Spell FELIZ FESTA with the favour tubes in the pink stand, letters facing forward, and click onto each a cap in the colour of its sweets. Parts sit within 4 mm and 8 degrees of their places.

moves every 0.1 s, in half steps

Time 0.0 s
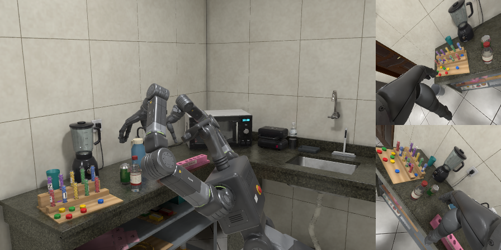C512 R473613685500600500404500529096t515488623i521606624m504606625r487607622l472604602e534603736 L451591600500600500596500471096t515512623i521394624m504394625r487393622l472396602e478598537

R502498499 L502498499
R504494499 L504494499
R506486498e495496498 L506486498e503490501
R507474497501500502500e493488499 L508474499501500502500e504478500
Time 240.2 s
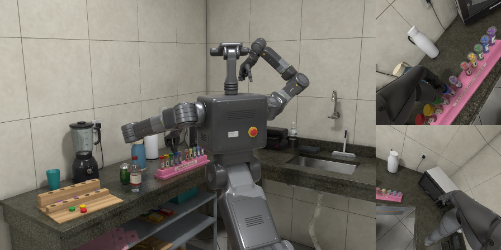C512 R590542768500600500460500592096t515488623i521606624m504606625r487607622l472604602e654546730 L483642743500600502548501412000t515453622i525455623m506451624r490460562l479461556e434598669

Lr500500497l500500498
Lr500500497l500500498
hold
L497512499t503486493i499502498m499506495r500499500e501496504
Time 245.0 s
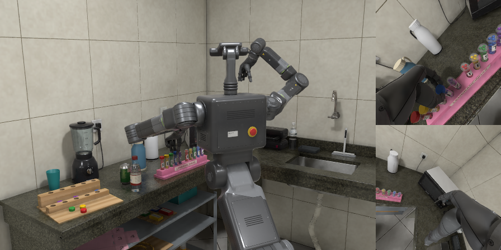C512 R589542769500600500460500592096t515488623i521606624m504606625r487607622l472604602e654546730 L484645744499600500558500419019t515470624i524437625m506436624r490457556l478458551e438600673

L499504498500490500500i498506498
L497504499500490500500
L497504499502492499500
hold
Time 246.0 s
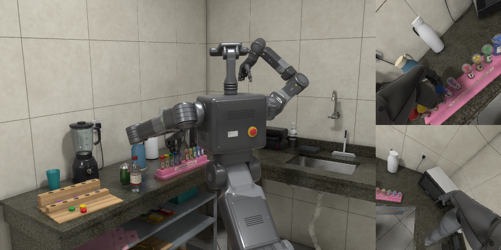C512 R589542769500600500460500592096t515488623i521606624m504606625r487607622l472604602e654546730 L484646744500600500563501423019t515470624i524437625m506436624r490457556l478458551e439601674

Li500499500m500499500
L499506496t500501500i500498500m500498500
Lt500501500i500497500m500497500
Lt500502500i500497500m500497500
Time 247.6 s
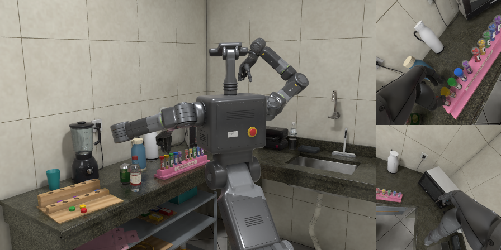C512 R589542769500600500460500592096t515488623i521606624m504606625r487607622l472604602e654546730 L472639730500600500544500410033t515477624i524429625m506429626r490460565l479461559e425594653

hold
hold
L499498498
L499500498
L499508498
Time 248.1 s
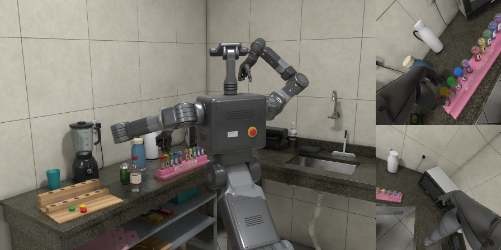C512 R589542769500600500460500592096t515488623i521606624m504606625r487607622l472604602e654546730 L472640730500600500544500410033t515477624i524429625m506429626r490460566l478461559e425595653

L499518498499502498500e498500494
L501524497
L499524498
hold
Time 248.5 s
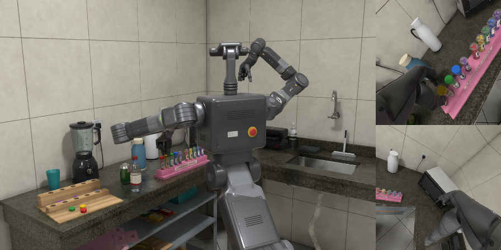C512 R589542769500600500460500592096t515488623i521606624m504606625r487607622l472604602e654546730 L472644730501600499543499410033t515477624i524429625m506429626r490460566l478461559e425596652

hold
hold
L499500498t500499501i500503500m500503500
Lt500496501i500505500m500506500
Lt500496500i500505500
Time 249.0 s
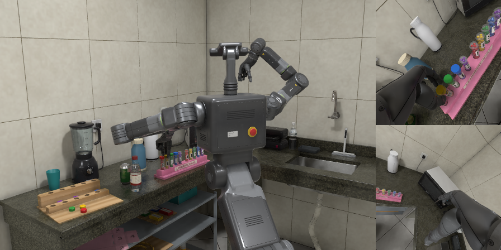C512 R589542769500600500460500592096t515488623i521606624m504606625r487607622l472604602e654546730 L472645730501600499543499410029t515476625i524432625m506432626r490460566l478461559e425596652

Lt500494500i500505500m500506500
Lt500496499i500501499m500502499
Lt501488497i499505499m500505498r500500499l501500499
Lt502479493i499509497m500509496r500500497l501500497
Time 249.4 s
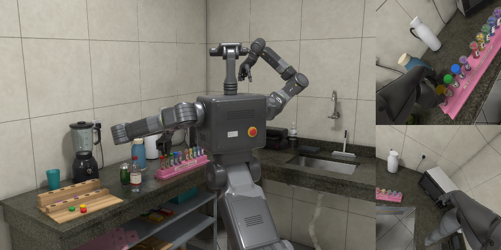C512 R589542769500600500460500592096t515488623i521606624m504606625r487607622l472604602e654546730 L472645730501600499543499410021t515471624i524435625m506435625r490460566l479461559e425596652

L500496500503498501500t502477492i498512497m500511495
L500494500i498512496m500512495r500500497l501500497
L500494500t502480493r500500497l501499497
Lm500511496
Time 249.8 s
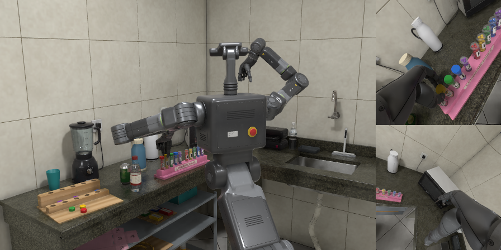C512 R589542769500600500460500592096t515488623i521606624m504606625r487607622l472604602e654546730 L472645730500600500544500410018t515470624i523436625m506436625r490460562l479461555e425596652

Lt501481494i499510497m500510496r500500497l500500498
Lt501482494m500509496r500499497l500500498
Li499509498m499509497
Lt502483495r500499498
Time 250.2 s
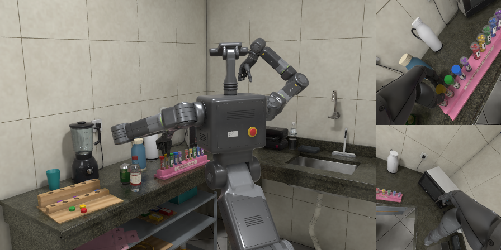C512 R589542769500600500460500592096t515488623i521606624m504606625r487607622l472604602e654546730 L472645730500600500544500410019t515470624i524436625m506436625r490459558l479460553e425596652

Lt502484495i498508498m499508497r500499498l500499499
hold
L499498498500498500500t502486496m500507497r500499499
L499500498500496500500t502487496r499499499l500499499
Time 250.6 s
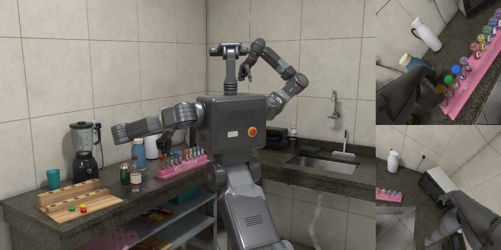C512 R589542769500600500460500592096t515488623i521606624m504606625r487607622l472604602e654546730 L472645730500600500544500410019t515470624i523436625m505436625r490458557l479459552e425596652

L500500500500494500500i499507497
L500502500500492500500i499507498r500499499
L499502498500490500500t501487496
L499502498500492500500t501484495i499508498r500499500
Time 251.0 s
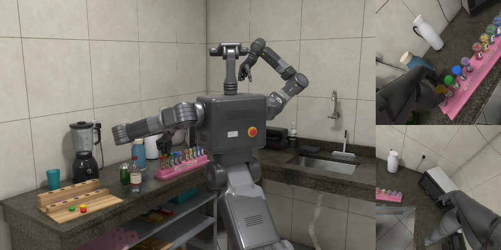C512 R589542769500600500460500592096t515488623i521606624m504606625r487607622l472604602e654546730 L472645730500600500549500413019t516470624i524436625m506436625r490457556l478459551e426597653

L499500498500492500500m500507497
L499500498500492500500
L499500498500494500500
hold
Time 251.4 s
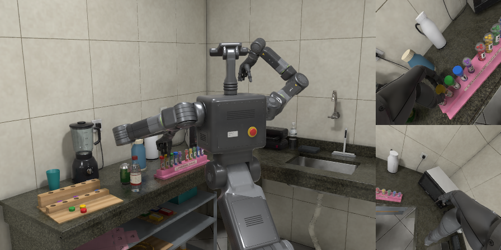C512 R589542769500600500460500592096t515488623i521606624m504606625r487607622l472604602e654546730 L472645730500600500553500415019t515470624i524436625m506436625r490457556l478459551e427598654

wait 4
L500500500
hold
hold
L499500498
hold
Lt501488497i499506498m500506498
L499502498t500496499i500502499m500502499
L499504498t500501500i500499500m500499500
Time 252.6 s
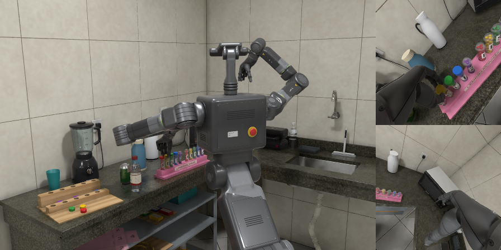C512 R589542769500600500460500592096t515488623i521606624m504606625r487607622l472604602e654546730 L472646730500600500554500416020t515471624i524435625m506436625r490457556l478459551e427598655

L499504498t500501500i500498500m500499500
L499504498t500501500i500498500m500498500
Lt500502500i500497500m500497500
L499494498t500505500i500496500m500495500r500501501l500501501
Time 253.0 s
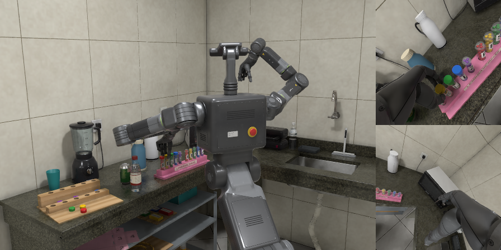C512 R589542769500600500460500592096t515488623i521606624m504606625r487607622l472604602e654546730 L472646730500600500554500416024t515473624i524433625m506434625r490457556l478459551e427598655

L499478498i500496500m500495500r500500503l501503503
L497460497500498500500r500501504l500501504
L480454487500492500500m501499500r500503504l500501503
L458456470500482500500r500502505l500500505
